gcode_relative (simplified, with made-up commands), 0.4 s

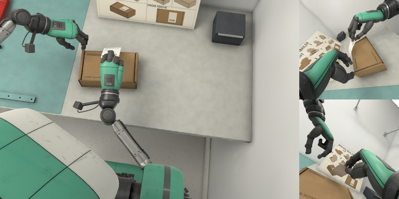R 506 13 953, 86 8 -50, 50 5 87, 0, tips 15 41 124, 24 51 125, 7 52 125, -10 42 56, -22 42 51. L 545 145 929, 4 -17 -98, -27 95 -18, 24, tips 15 -27 124, 24 -66 125, 6 -66 125, -10 -40 66, -21 -39 59. Base. Camera 49 -169 1829, 34 2 -94, 14 -99 3

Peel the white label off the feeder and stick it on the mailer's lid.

T1 G91 G1 X-3.5 Y-1.8 Z-7.9 A0.9 B0.3 C-1.0 S0.0
T2 G91 G1 X-0.2 Y-0.3 Z-0.3 A0.0 B0.0 C0.0 S27.8
T2 M100 (thumb) -0.4 2.5 -0.1
T2 M100 (index) 0.0 -2.4 0.0
T2 M100 (middle) 0.0 -1.9 0.0
